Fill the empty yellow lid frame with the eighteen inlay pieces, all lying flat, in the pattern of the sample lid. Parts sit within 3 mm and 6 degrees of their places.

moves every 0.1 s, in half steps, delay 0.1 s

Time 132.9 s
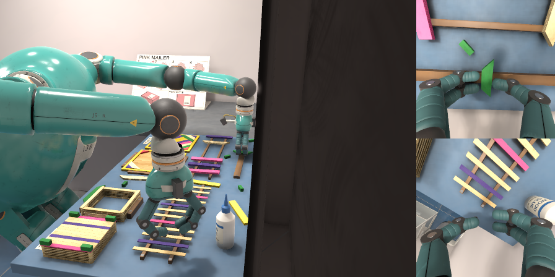C520 R481603388500600500589500546020t500481629i512518631m488518631e408533374 L531616525500600500521500598020t500519629i512483631m488482631e470557569

Lt500495500i500505500m500505500
hold
Lt500495500i500505500m500505500
Lt500497500i500505500m500505500
Lt500500499i500501499m500501499
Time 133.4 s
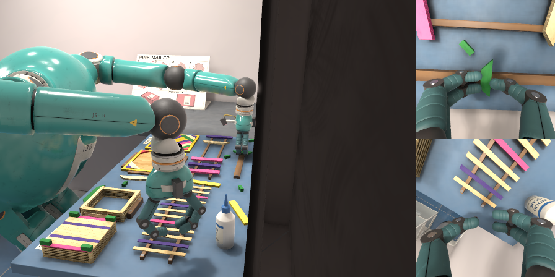C520 R481603388500600500589500546020t500481629i512518631m488518631e408533374 L531616525500600500521500598012t500515630i512486631m488486631e470557569

Lt500498498i500502498m500502498
L494496500500506500500i500502498
L481482500500514500500t500496498i500503499m500503499
L458472502500532500500
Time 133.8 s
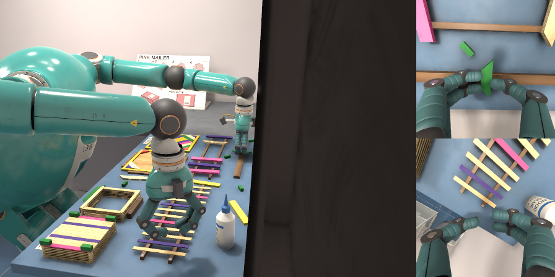C520 R481604388500600500589500546020t500481629i512518631m488518631e408533374 L530615525500600500524500597012t500516630i512487631m488487630e470557569

L427474503500558500500
L405478502501574502500
L390484501499584503500
L384490502499590503500
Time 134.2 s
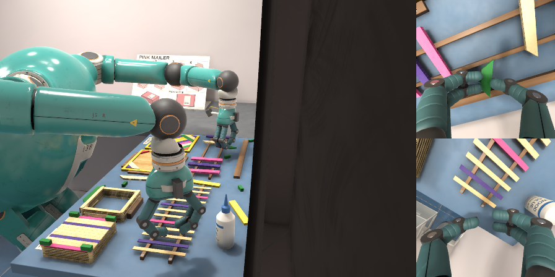C520 R481603388500600500589500546020t500481629i512518631m488518631e408533374 L513610526501600500563499578012t500516630i512487631m488487631e469556583

L382494504501594502500
L380496503501594502500
L380500503501592502500
L382504502499592503500
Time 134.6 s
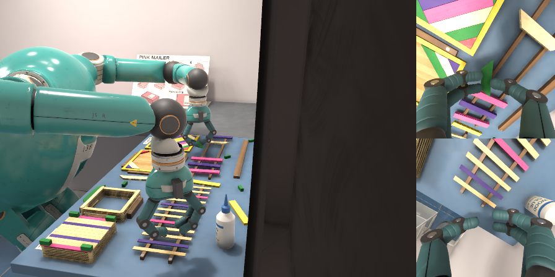C520 R481603388500600500589500546020t500481629i512518631m488518631e408533374 L485609527501600500599499512012t500516630i512487631m488487631e464557599

L382504502499594504500
L382506502501594504500e495500515
L384510502501592502500e498500505
L390512501501586502500
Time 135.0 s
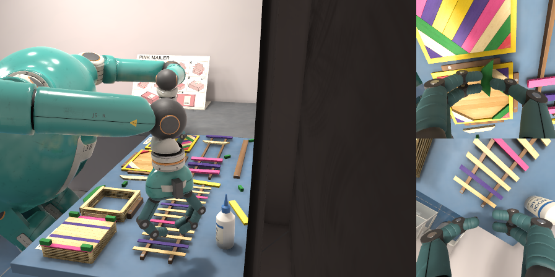C520 R481603388500600500589500546020t500481629i512518631m488518631e408533374 L463610528501600500588500453012t500516630i512487631m488487631e463557602

L409514501501570502500
L433514503501550502500
L462512501499530503500
L485508499498512501500
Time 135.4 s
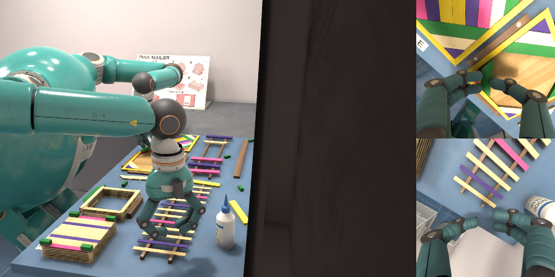C520 R481603388500600500589500546020t500481629i512518631m488518631e408533374 L445613528500600500558500418012t500516630i512487631m488487631e463559600

L496504499500504500500
L500502500501500502500
hold
hold
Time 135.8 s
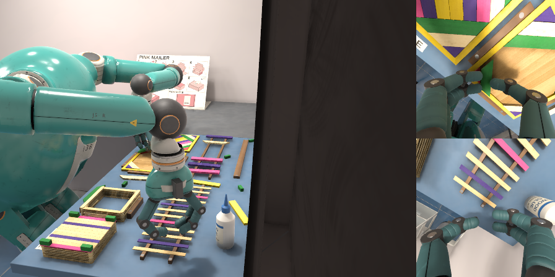C520 R481603388500600500589500546020t500481629i512518631m488518631e408533374 L444614528500600500555500416012t500516630i512487631m488487631e463561600

hold
L500504500
L498510501
L498516501
L500516500499500498500
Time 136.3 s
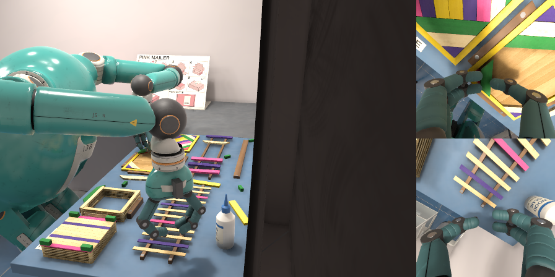C520 R481603388500600500589500546020t500481629i512518631m488518631e408533374 L444615528499600500555500417012t500516630i512487631m488487631e463561600

L499512503
L496504506
L496502506
hold
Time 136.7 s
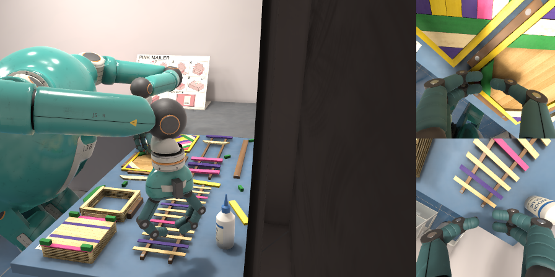C520 R481603388500600500589500546020t500481629i512518631m488518631e408533374 L444617529500600500555500417011t500516630i512487631m488487631e462563601

hold
hold
Lt500498499i500501500m500501500
Lt500499500i500501500m500501500
Lt500502500i500498500m500498500
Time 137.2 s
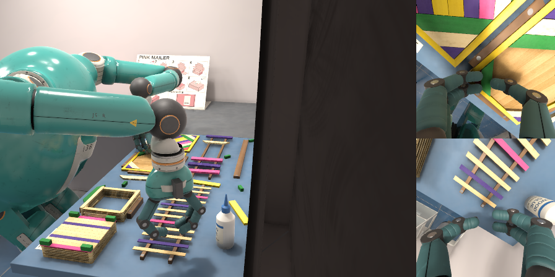C520 R481603388500600500589500546020t500481629i512518631m488518631e408533374 L443617529500600500555500417012t500516630i512487631m488487631e462563601

Lt500503500i500497500m500497500
Lt500504499i500495500m500495500
Lt500503500
Li500496501m500496501
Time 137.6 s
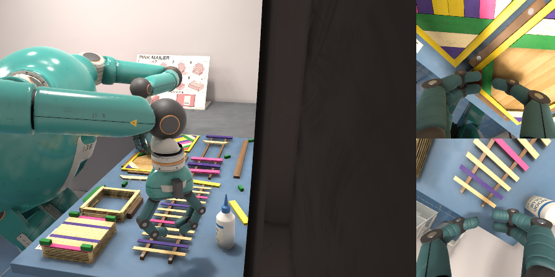C520 R481603388500600500589500546020t500481629i512518631m488518631e408533374 L443617529500600500555500417018t500519630i512485630m488485630e462563601

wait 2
Li500498501
L498494494500498500500
L496482484500496500500
L488474460499488498500t500499500
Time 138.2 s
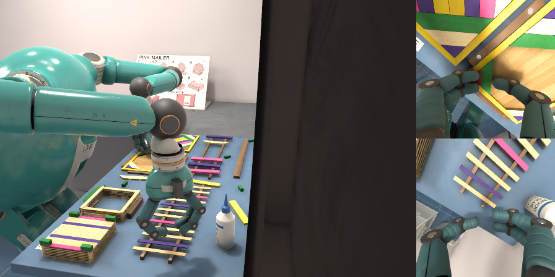C520 R481603388500600500589500546020t500481629i512518631m488518631e408533374 L443616528500600500556500417022t500521630i512481631m488482631e463563601

L475470426497474497500i500501500
L467474403497466497500e531496380
L465482396497466497500e523494370
L465490396496466495500
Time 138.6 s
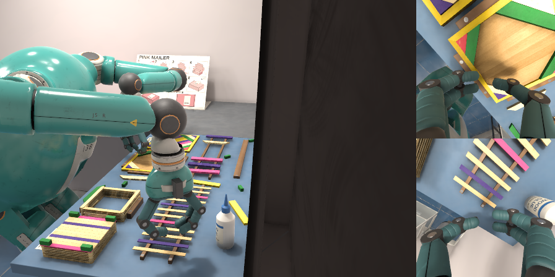C520 R481603388500600500589500546020t500481629i512518631m488518631e408533374 L438611512502600498571497429021t500520630i512482631m488482631e468562583

L465494396494464496500
L464496394494464496500e492480377
L465498396496464495500e485462382
L464500394496464495500e473472384
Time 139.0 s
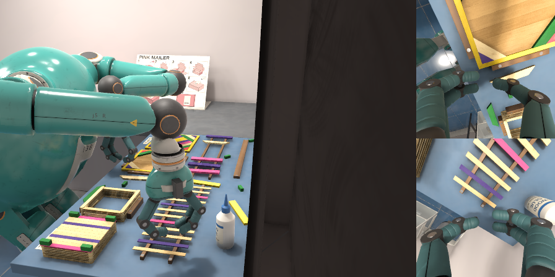C520 R481604388500600500589500546020t500481629i512518631m488518631e408534374 L430609489506600497586493450021t500520630i512482631m488482631e469560556

L464504394496464495500
L467508408496468495500
L473508425497474497500
L484508450497482497500
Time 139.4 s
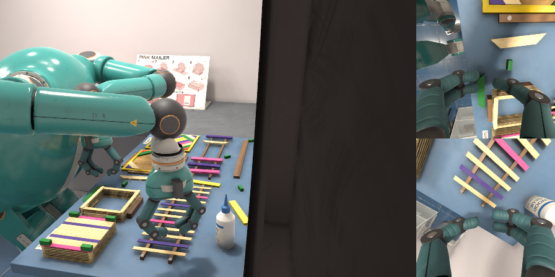C520 R481603388500600500589500546020t500481629i512518631m488518631e408533374 L423611468511599498596489473021t500520630i512482631m488482631e462556532

L492508473
L497506491500498500500
L499502498500498500500
hold
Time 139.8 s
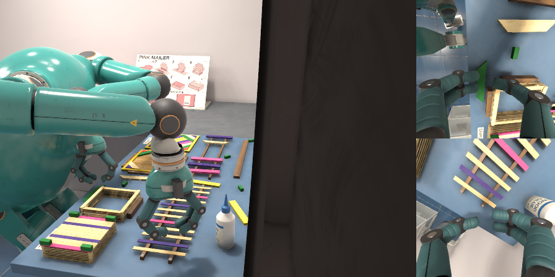C520 R481603388500600500589500546020t500481629i512518631m488518631e408533374 L421612463512599498597488479021t500520630i512482631m488482631e458557525

L500500500
hold
hold
L497512503500502500500
L491522505
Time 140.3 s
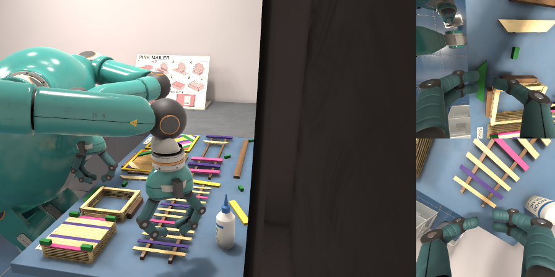C520 R481603388500600500589500546020t500481629i512518631m488518631e408533374 L421612463512599498597488480021t500520630i512482631m488482631e458557525

L493528505
L496526501
L498520501
L500514500
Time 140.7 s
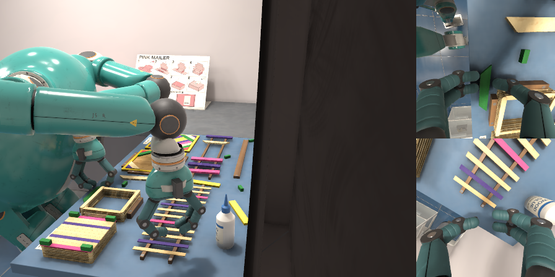C520 R481603388500600500589500546020t500481629i512518631m488518631e408533374 L420618464512599498597488479021t500520630i512482631m488482631e457559525

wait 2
Lm500500499
hold
Lt500496500i500505500m500505500
Lt500495499
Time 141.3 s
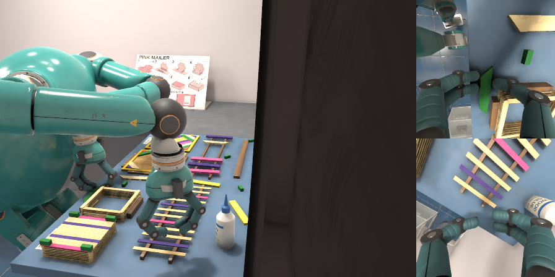C520 R481603388500600500589500546020t500481629i512518631m488518631e408533374 L420619464512599498597488479020t500520630i512482631m488482630e457560526

Lt500495499i500506499m500505500
Lt500496500i500506500m500505500
Lt500502500i500501500m500502500
Lt500499498i500502498m500501499
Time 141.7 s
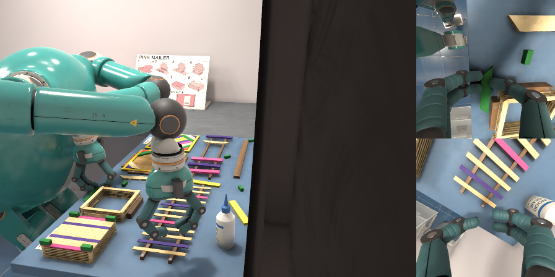C520 R481603388500600500589500546020t500481629i512518631m488518631e408533374 L420619464512599498597488479012t500516631i512487632m488487631e457560526

L498498501t500497497i500502498m500501499
L496488508500496500500
L493474522501490502500t500496498i500503499m500502499
L489466553499478504500
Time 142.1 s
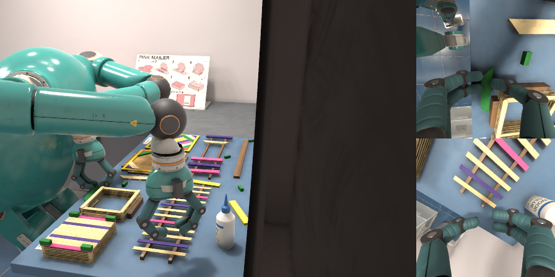C520 R481603388500600500589500546020t500481629i512518631m488518631e408533374 L420617465512599498597488481012t500516629i512487631m488487630e457560526

L489468583499464504500e530480547
L499476598499454504500e536470564
L508486593502456506500e533480569
L508494557501472504500
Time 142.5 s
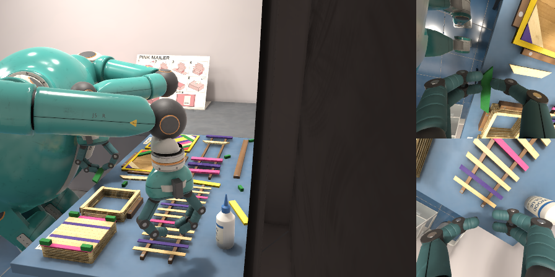C520 R481603388500600500589500546020t500481629i512518631m488518631e408533374 L419611482509600500599491508012t500516629i512487631m488487630e463556535

L502500518
hold
hold
hold
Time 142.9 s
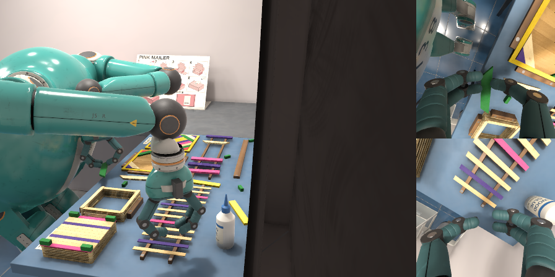C520 R480603387500600500589500546020t500481629i512518631m488518631e408533374 L419611487508600501598492516012t500516629i512487631m488487630e465555541

hold
L503500501
hold
L501500502
hold
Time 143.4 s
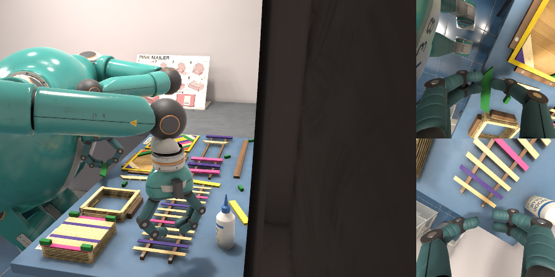C520 R481603388500600500589500546020t500481629i512518631m488518631e408533374 L419611487508600501598492515012t500516629i512487631m488487630e466555541

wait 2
L500494500
L500488500
L500488500
L500492500
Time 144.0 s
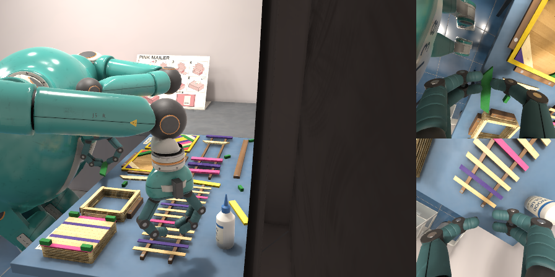C520 R481603388500600500589500546020t500481629i512518631m488518631e408533374 L419610487508600501598492515012t500516629i512487631m488487630e466555541

hold
hold
hold
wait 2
L553508559499466504500
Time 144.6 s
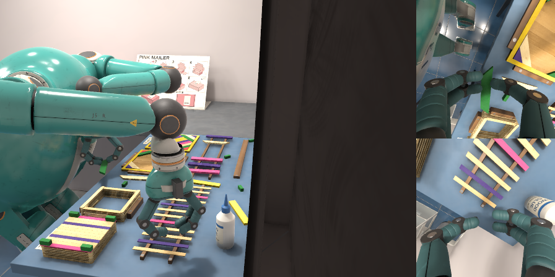C520 R481603388500600500589500546020t500481629i512518631m488518631e408533374 L419608487508600501598492515012t500516629i512487631m488487630e466554541

L603516616498434507500
L599520615498438507500
L563522575498460505500
L529528532499482503500
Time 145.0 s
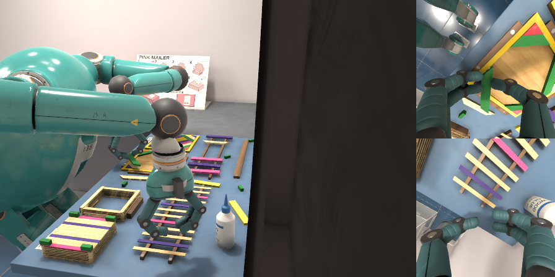C520 R481603388500600500589500546020t500481629i512518631m488518631e408533374 L436612507503600502586497550012t500516629i512487631m488487630e470557568

L508534510
L498526501502500499500
L495512498
L497502497
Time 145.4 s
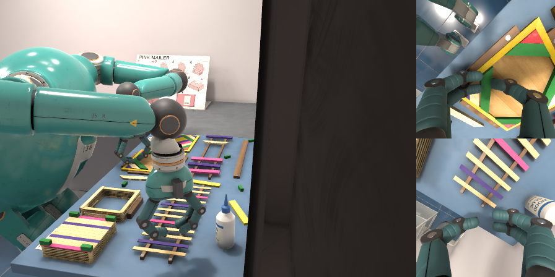C520 R481603388500600500589500546020t500481629i512518631m488518631e408533374 L438617509502600502584497554012t500516630i512487631m488487630e469562575

hold
hold
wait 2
Lt500498499i500502499m500501500
Lt500499500i500501500m500501500
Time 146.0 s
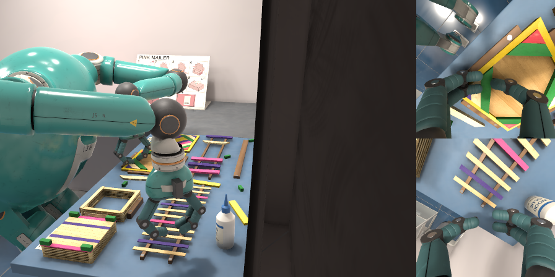C520 R481603388500600500589500546020t500481629i512518631m488518631e408533374 L438617509502600502584497554012t500516630i512487631m488487630e469562575

Lt500501500i500499500m500499500
Lt500503500i500497500m500497500
Lt500504500i500495500m500495500
hold
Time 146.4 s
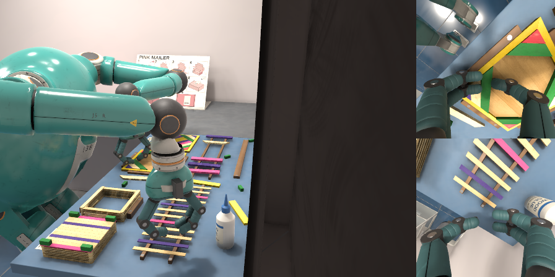C520 R481603388500600500589500546020t500481629i512518631m488518631e408533374 L438617509502600502584497554015t500518630i512486631m488486630e469562575

hold
Lm500497501
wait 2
L505494502500498500500
L517482511500494500500
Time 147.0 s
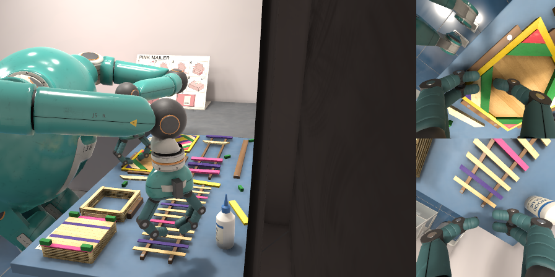C520 R481603388500600500589500546020t500481629i512518631m488518631e408533374 L438617509502600502584497554021t500521630i512483631m488483630e469562575

L543472525500486500500t500499500i500499500
L576472547500476500500
L599476562499468503500
L608484569499464503500
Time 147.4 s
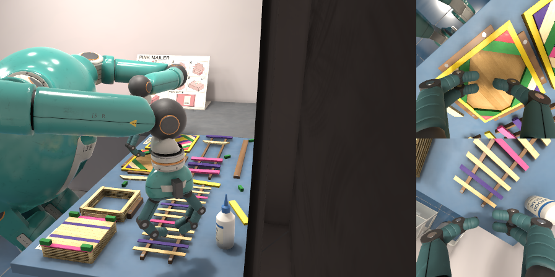C520 R481603388500600500589500546020t500481629i512518631m488518631e408533374 L450612516502600502576497565021t500520630i512482631m488482630e469558584

L610490569500462500500e474478586
L609494567500464500500
L612496568500464500500
L610500569500464500500
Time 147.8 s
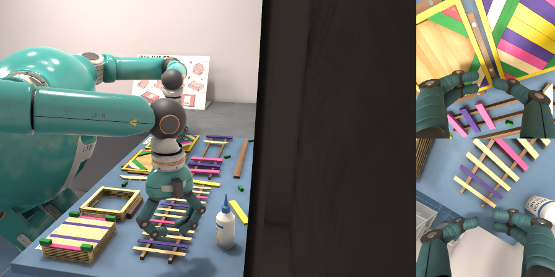C520 R480603388500600500589500546020t500481629i512518631m488518631e408533374 L473610531500600501555499583021t500520630i512482631m488482630e463554602

L610502569499464498500
L608504569499464498500
L600506564499466498500
L580508550499474498500
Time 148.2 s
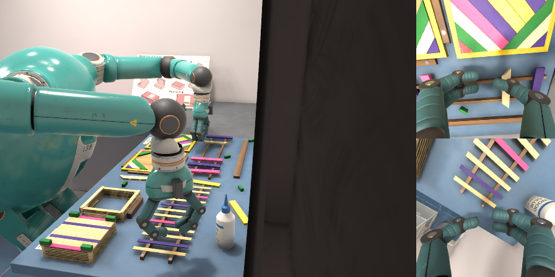C520 R481603388500600500589500546020t500481629i512518631m488518631e408533374 L496610545499600500531500595021t500520630i512482631m488482630e459553609

L555510535500482500500
L530510519500490500500
L513506506
L504502501
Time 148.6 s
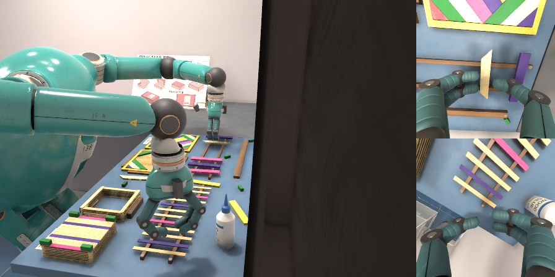C520 R481603388500600500589500546020t500481629i512518631m488518631e408533374 L507612552499600500520501598021t500520630i512482631m488482630e459554609

hold
hold
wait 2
L501506497
L502514495
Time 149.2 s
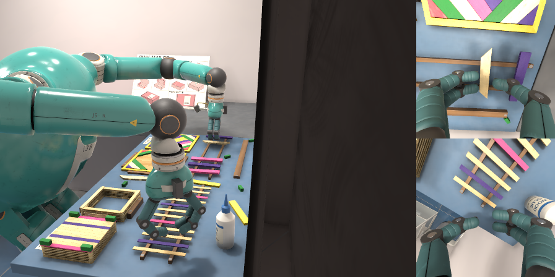C520 R481603388500600500589500546020t500481629i512518631m488518631e408533374 L507612552499600500520500598021t500520630i512482631m488482630e460554609

L502518495500502500500
L501518497
L500514500
L500508500
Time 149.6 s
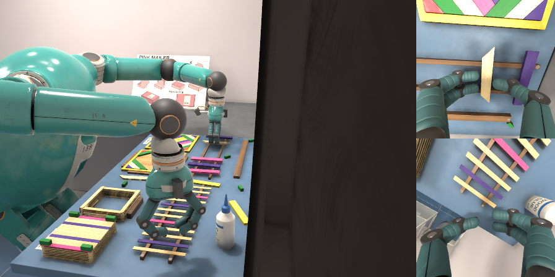C520 R481603388500600500589500546020t500481629i512518631m488518631e408533374 L508616551499600500521500598021t500520630i512482631m488482630e460556608

hold
hold
Lt500495500i500505500m500504501
hold
Lt500495500i500506500m500505500
